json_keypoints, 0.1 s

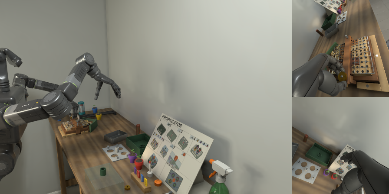R 524 -140 383, 0 0 -100, 100 9 0, 96, tips 15 -12 123, 21 106 124, 4 106 125, -13 107 122, -28 104 102. L 324 500 84, 0 0 -100, -66 75 0, 20, tips 14 -29 124, 24 -64 125, 6 -62 125, -10 -43 56, -22 -42 51. Base. Camera 365 -1448 713, 27 93 -25, 96 -28 -1
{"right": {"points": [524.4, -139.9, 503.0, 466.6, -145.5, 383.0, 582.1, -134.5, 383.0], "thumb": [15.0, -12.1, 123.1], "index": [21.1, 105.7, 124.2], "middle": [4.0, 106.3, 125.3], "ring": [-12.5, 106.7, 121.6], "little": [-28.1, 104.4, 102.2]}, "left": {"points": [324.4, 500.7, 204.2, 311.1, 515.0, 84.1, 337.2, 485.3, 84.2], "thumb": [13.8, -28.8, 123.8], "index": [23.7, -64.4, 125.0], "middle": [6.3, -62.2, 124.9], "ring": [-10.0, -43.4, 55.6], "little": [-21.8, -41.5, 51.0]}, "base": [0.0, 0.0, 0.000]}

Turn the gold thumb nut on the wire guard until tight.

{"right": {"points": [525.0, -140.0, 502.7, 467.1, -145.5, 382.8, 582.6, -134.5, 382.7], "thumb": [14.9, -12.0, 123.1]}, "left": {"points": [324.4, 500.5, 203.8, 321.5, 512.1, 83.8, 326.1, 488.0, 83.9], "thumb": [14.5, -35.7, 122.7], "index": [22.9, -60.4, 123.9], "middle": [6.3, -59.4, 123.8], "ring": [-10.1, -43.7, 55.3], "little": [-21.2, -41.7, 51.8]}, "base": [-0.1, 0.0, 0.000]}
